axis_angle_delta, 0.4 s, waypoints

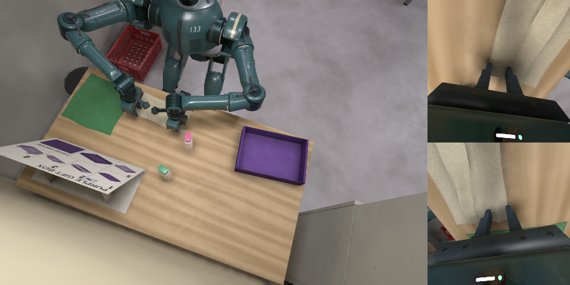R 447 -103 835, 0 1 -100, 100 0 0, 31. L 458 100 835, 1 0 -100, -100 0 -1, 30. Base. Camera 859 347 1883, -34 -6 -94, -32 94 5

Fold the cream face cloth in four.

right position: 0.0 0.0 -0.4; gripper: 2.6
left position: 0.1 0.1 -0.4; gripper: 2.6
base: 0.0 0.0 0.0
